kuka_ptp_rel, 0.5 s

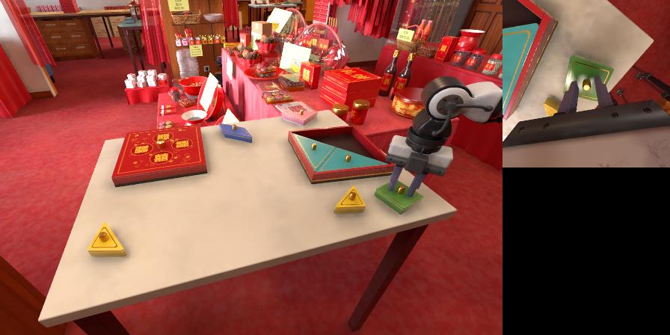R joints 70 86 -94 133 -95 90 -79, 588 -22 41, -1 0 -100, -62 -78 0, 30. Torso joints 614. Base. Camera 200 389 441, 79 -10 -61, -13 -99 -1

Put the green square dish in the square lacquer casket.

GRIP(0.4)
